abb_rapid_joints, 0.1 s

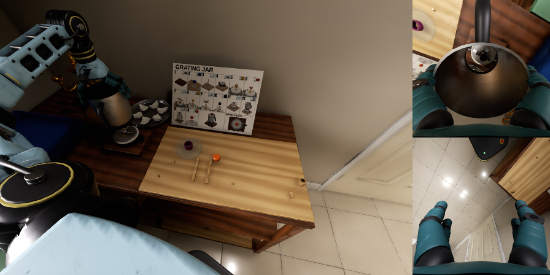R joints 156 59 -117 99 -52 116 160, 366 -297 481, 0 0 -100, 48 88 0, 112, tips 19 -66 131, 19 66 131, -19 66 131, -19 -66 131. L joints 71 97 -60 81 -89 102 118, 345 619 266, 0 -1 -100, -70 72 -1, 112, tips 19 74 124, 19 -74 125, -19 -74 124, -19 75 124. Torso joints 699. Base. Head 33 49. Camera 118 45 617, 55 36 -75, 54 -84 0
T_ROB_R: MoveAbsJ [156.5,58.6,-116.8,99.0,-52.4,115.7,159.8], vmax, fine, tool0;
T_ROB_R: g_MoveTo 111.7;
T_ROB_R: Set_thumb [18.6,-65.9,131.2];
T_ROB_R: Set_index [18.6,65.7,131.2];
T_ROB_R: Set_middle [-18.6,65.8,131.2];
T_ROB_R: Set_ring [-18.6,-65.7,131.2];
T_ROB_L: MoveAbsJ [71.5,97.4,-59.8,80.8,-88.9,101.9,118.4], vmax, fine, tool0;
T_ROB_L: g_MoveTo 111.7;
T_ROB_L: Set_thumb [18.8,74.1,124.3];
T_ROB_L: Set_index [18.6,-74.1,124.6];
T_ROB_L: Set_middle [-18.6,-74.4,124.2];
T_ROB_L: Set_ring [-18.6,75.2,123.9];
Set_torso [699.3];
Set_base [0.0,0.0,0.0];
Set_head [32.8,48.7];

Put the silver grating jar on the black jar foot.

T_ROB_R: MoveAbsJ [156.5,58.8,-116.9,99.1,-52.4,115.8,159.7], vmax, fine, tool0;
T_ROB_R: Set_middle [-18.6,65.7,131.2];
T_ROB_L: MoveAbsJ [70.8,97.0,-60.3,79.0,-89.6,100.8,120.2], vmax, fine, tool0;
T_ROB_L: Set_thumb [18.7,55.4,131.4];
T_ROB_L: Set_index [19.6,-41.8,133.8];
T_ROB_L: Set_middle [-17.6,-40.2,133.4];
T_ROB_L: Set_ring [-17.6,35.6,133.7];
Set_base [0.1,-0.2,0.0];
